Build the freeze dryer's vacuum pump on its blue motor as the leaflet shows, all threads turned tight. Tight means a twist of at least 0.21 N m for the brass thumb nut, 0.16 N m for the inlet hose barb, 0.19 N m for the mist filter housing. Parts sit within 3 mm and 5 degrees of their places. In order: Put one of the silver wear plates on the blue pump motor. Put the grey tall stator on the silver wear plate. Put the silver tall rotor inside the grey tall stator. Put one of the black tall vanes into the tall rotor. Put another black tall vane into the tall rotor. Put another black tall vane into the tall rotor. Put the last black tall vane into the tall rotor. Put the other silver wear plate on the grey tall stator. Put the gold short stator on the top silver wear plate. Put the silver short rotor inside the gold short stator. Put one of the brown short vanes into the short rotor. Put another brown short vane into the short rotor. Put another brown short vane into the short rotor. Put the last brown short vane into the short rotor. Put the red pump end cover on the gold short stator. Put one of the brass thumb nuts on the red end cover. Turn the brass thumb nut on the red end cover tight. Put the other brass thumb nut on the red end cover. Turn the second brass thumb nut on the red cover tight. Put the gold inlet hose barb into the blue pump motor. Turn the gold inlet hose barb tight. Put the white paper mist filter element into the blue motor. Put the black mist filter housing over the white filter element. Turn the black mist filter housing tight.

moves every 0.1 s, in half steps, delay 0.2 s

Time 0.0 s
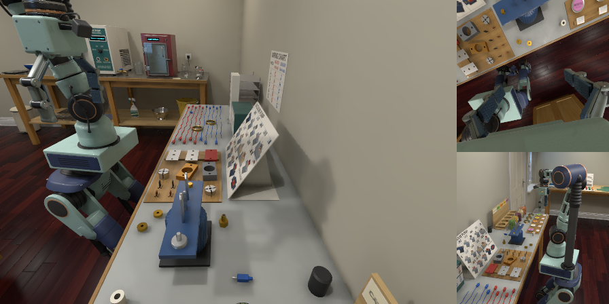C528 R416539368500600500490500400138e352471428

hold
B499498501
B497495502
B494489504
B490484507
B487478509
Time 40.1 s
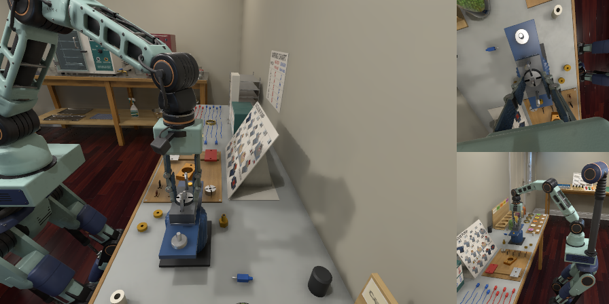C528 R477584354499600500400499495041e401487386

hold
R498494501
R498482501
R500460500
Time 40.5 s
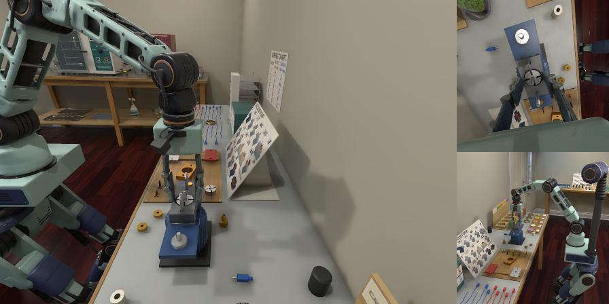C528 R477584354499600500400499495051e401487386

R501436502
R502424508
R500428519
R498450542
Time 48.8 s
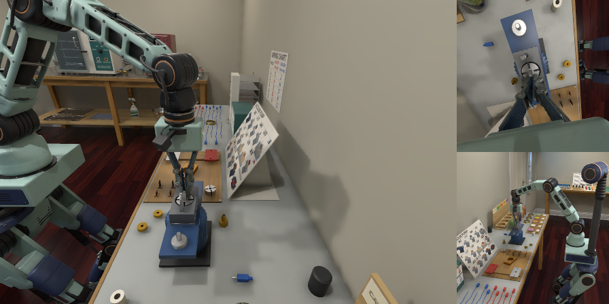C528 R476585358500600501400500496003e399486388

R500500500500500500510
R500500500500500500507
hold
hold
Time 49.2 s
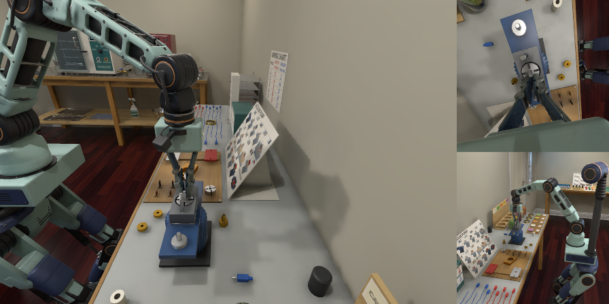C528 R476585358500600501400500496010e399486388

R500500500
R500490500
R500474500
R500450500
R501432502
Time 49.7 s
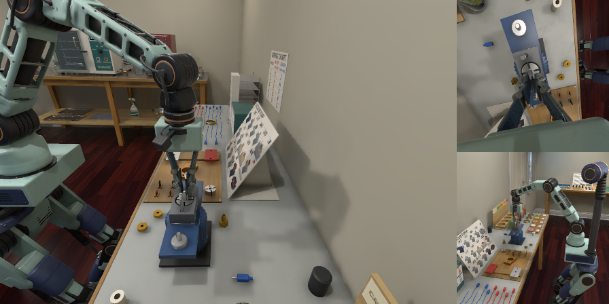C528 R476584358500600501400500496013e399486388

R500428508
R498436520
R493458544
R488482569
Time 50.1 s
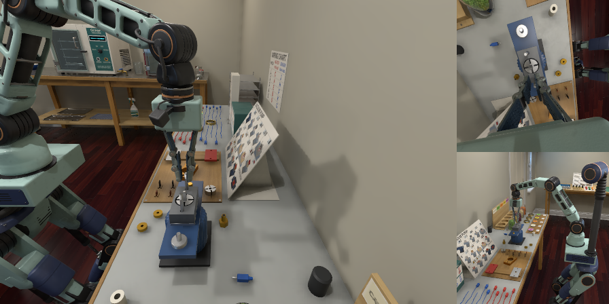C528 R476571359500600501400500496013e396484388

R485504593
R482520604
R480536605
R479548603500500500506
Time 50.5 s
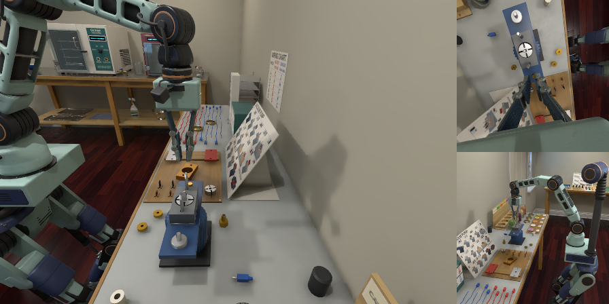C528 R474566373500600501400500496013e390480393

R480562592
R480574586
R482584577
R484590570502500499500
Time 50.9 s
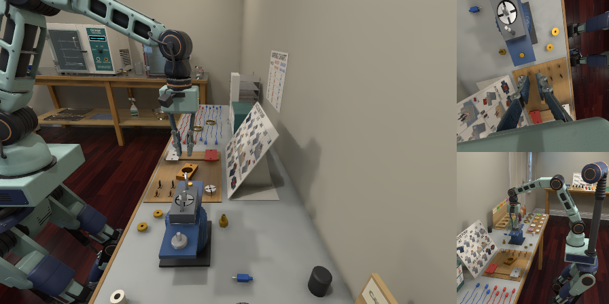C528 R469576395500600500400500496019e386478400

R485590559
R486584550
R490576536
R495560518
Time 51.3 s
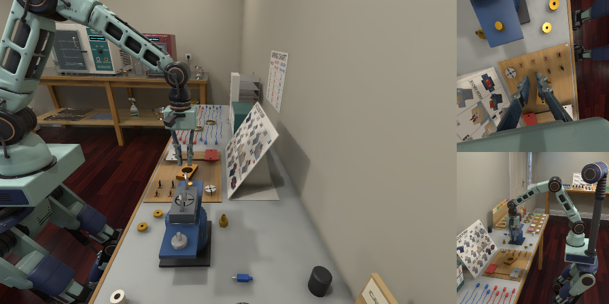C528 R465595410500600500400500496019e390481406

R496542507
R497526503
R500510500
R502502499
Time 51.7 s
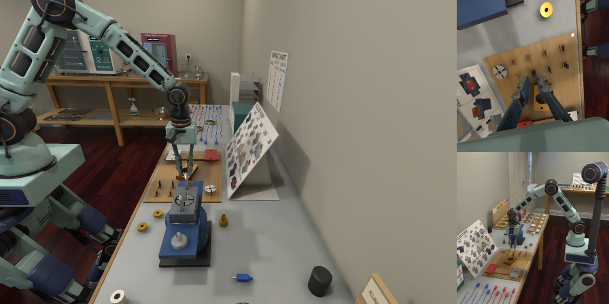C528 R463609416500600500400500495019e395485410

hold
hold
R500508500
R500518500
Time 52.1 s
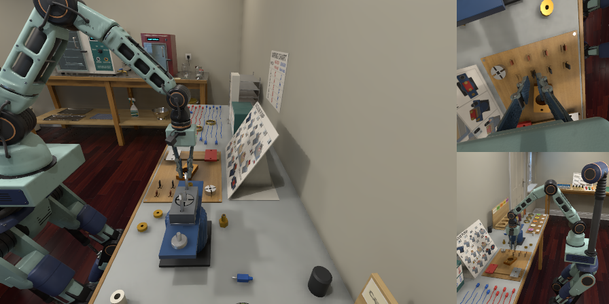C528 R463611416500600501400500495019e395485410

R498528501
R498530501
R499526498
R499518498
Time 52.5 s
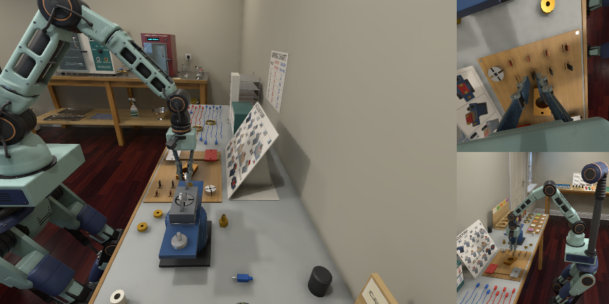C528 R463615416500600501400500496019e397487411

R500508500
R500502500500500500481
hold
R500500500
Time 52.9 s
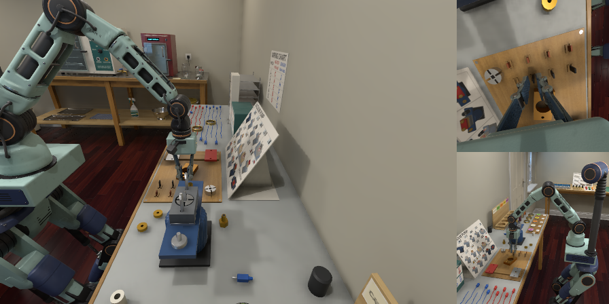C528 R463618416500600501400500495019e399488411

hold
hold
hold
hold
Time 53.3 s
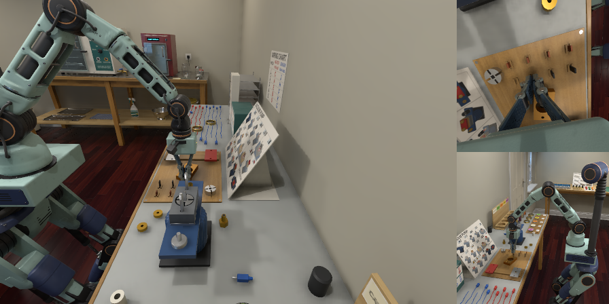C528 R463618416500600501400500495003e399489411

R500490500
R500478500
R500458500500498500500
R501438496500496500500
R505416482500484500500
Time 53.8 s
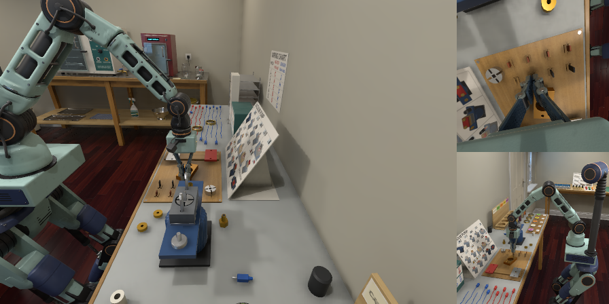C528 R463616416500600501400500496003e398488411

R510400464501470502500
R516398443499454502500
R520404429498440501500
R522408422500434500500
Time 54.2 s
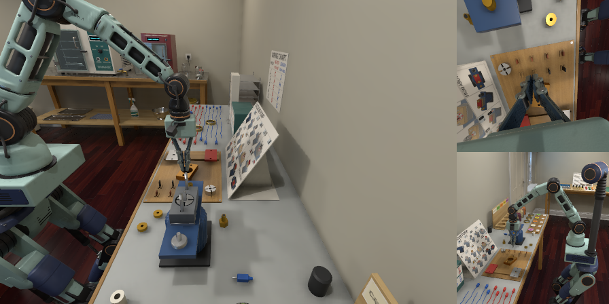C528 R464598412500600501401500483003e390481406

R521408418501432502500
R522414416499432502500
R525422413498432501500
R527436404500430500500
